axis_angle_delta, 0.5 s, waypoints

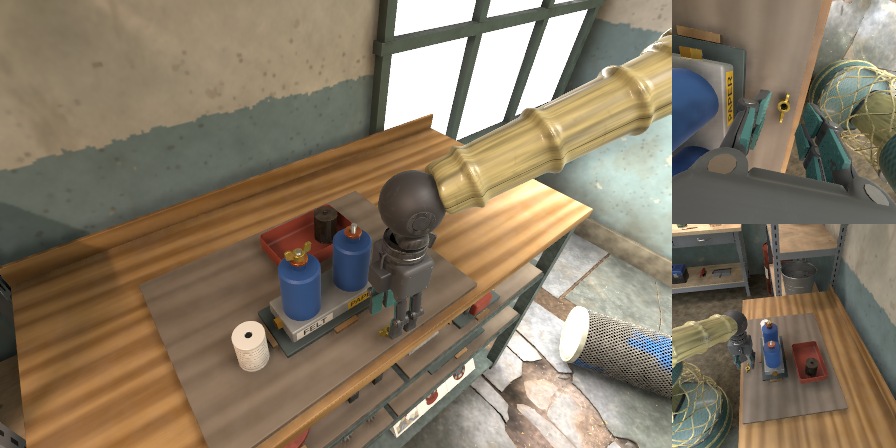R 562 42 71, -2 0 -100, -99 -17 2, 45. Camera 247 271 593, 71 -27 -65, -35 -94 1

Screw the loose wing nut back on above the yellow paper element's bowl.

position: -0.1 0.1 -3.8; rotation: 0.03 -0.08 1.00 2.1
